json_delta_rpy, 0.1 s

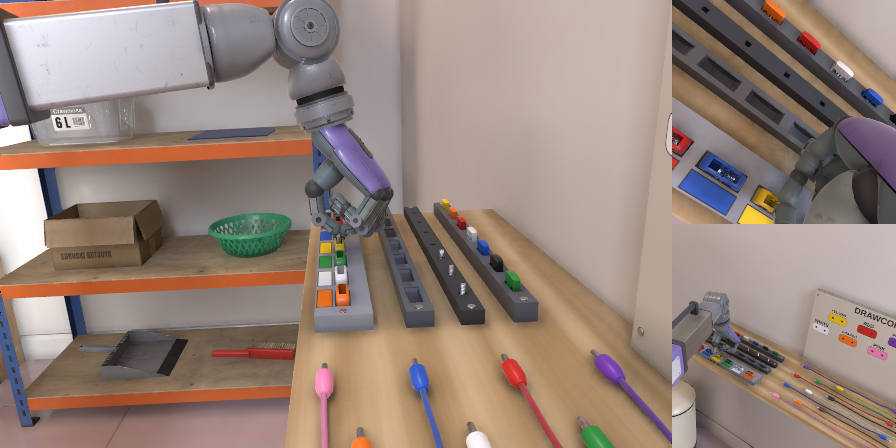R 606 325 25, -38 -8 -92, 91 13 -39, 0, tips 17 40 104, 20 52 102, 7 33 76, -8 29 70, -17 31 62. Base. Camera 740 -242 212, -22 94 -28, 98 21 -5

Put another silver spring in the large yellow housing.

{}
